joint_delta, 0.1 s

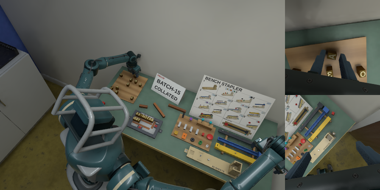R joints 125 55 -97 53 -90 102 -172, 531 -517 384, 29 -5 -96, -20 -98 -1, 110. L joints 90 47 -108 55 99 -66 10, 598 430 43, 15 0 -99, 6 -100 1, 34. Torso joints 353. Base. Camera -37 -395 1203, 38 45 -81, 76 -65 1

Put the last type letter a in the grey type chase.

L494500499502494510504466 B500500500
